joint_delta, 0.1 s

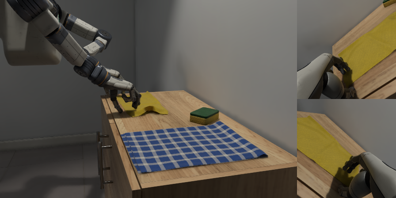R joints 43 94 -97 125 148 28 -68, 341 -305 21, 24 3 -97, 96 13 24, 40, tips 15 20 124, 24 75 125, 7 75 125, -10 40 66, -21 39 60. L joints 64 3 -115 114 10 -102 117, 331 -70 21, 23 -2 -97, -97 5 -23, 41, tips 15 -19 124, 24 -75 126, 6 -75 125, -10 -41 66, -21 -39 60. Torso joints 575. Camera 179 -1264 309, 24 94 -25, 97 -24 0

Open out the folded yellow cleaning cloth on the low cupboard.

R500502500503497502502504t500497501m500500500r500500499l500500500 L502501501504500495499502t501502500i500500500r500500500l501500500
